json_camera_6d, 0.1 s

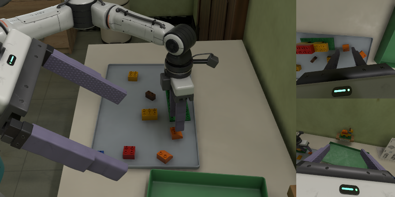R -43 38 479, 80 43 41, 6 64 -77, 128. L 81 59 1031, 2 77 64, 18 63 -76, 50. Base. Camera 774, -3 -77 -64
{"right": {"position": [-0.043, 0.038, 0.479], "rotation": [0.593, -0.640, -0.488, 0.055, 0.637, -0.769], "gripper": 0.128}, "left": {"position": [0.081, 0.059, 1.031], "rotation": [0.983, -0.135, 0.124, 0.181, 0.629, -0.756], "gripper": 0.050}, "base": [0.000, 0.000, 0.000]}

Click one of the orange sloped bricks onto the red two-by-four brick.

{"right": {"position": [-0.043, 0.038, 0.478], "rotation": [0.593, -0.640, -0.488, 0.055, 0.637, -0.769], "gripper": 0.128}, "left": {"position": [0.082, 0.070, 1.038], "rotation": [0.984, -0.132, 0.117, 0.174, 0.629, -0.758], "gripper": 0.050}, "base": [0.000, 0.000, 0.000]}
